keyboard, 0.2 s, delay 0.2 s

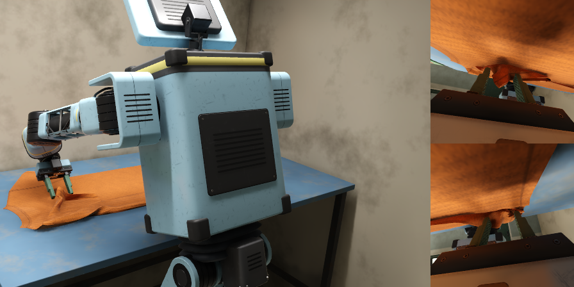R -48 604 1593, 50 60 -62, 77 1 64, 50. L -473 601 1370, 49 61 -62, 78 1 63, 50. Base. Camera 1437, 2 27 96, 100 -8 0

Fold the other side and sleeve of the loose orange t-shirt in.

R> a10 r17 w12 i4 j4 L> a10 r17 w12 i4 j4
